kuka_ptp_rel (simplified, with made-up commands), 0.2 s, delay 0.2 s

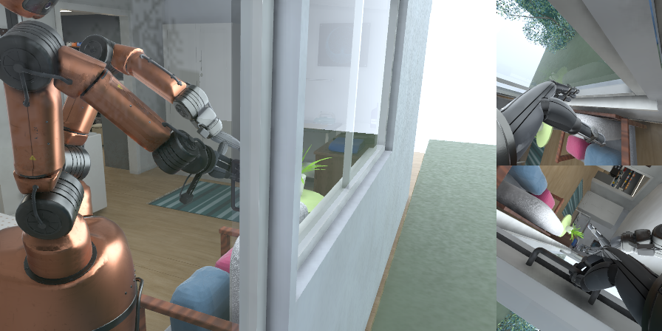R joints 13 -5 0 137 -88 -35 -31, 441 -179 1398, 89 -3 -46, 3 100 0, 0, tips 13 37 102, 19 44 106, 4 30 99, -9 34 99. L joints -37 24 -3 108 -58 41 71, 471 -21 1371, 0 0 -100, -100 0 0, 81, tips 13 10 103, 18 -89 104, 3 -89 105, -11 -90 102. Torso joints 387. Camera 143 -1086 1691, 32 91 -27, 94 -33 1

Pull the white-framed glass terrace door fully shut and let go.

R: PTP_REL {A1 0.15, A2 -0.54, A3 -0.22, A4 0.68, A5 -0.05, A6 -0.30, A7 -0.21}
R: GRIP(58.1)
R: SET_thumb({thumb_x -0.1, thumb_y -23.3, thumb_z 0.1})
R: SET_index({index_x -1.6, index_y 12.7, index_z 0.1})
R: SET_middle({middle_x 0.0, middle_y 19.9, middle_z 2.3})
R: SET_ring({ring_x -1.1, ring_y 18.3, ring_z 1.2})
L: PTP_REL {A1 -0.09, A2 0.22, A3 0.04, A4 -0.22, A5 0.02, A6 0.13, A7 0.04}
